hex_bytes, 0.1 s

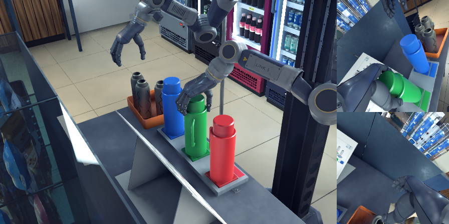R -169 543 1177, 0 100 0, -90 0 -43, 79, tips 15 0 124, 21 93 125, 4 93 125, -12 94 121, -27 92 108. L 57 637 971, 1 100 0, 100 -1 -9, 68, tips 16 -9 125, 22 -92 125, 4 -91 125, -13 -84 122, -27 -84 110. Base. Camera 844, -3 55 83, 100 6 0

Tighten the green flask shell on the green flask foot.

8008008008008008002FE8008008008008008008008008008008008008008008007FA7FF8108027FEA3973C800800800800800800800800800800800800800800800800800800
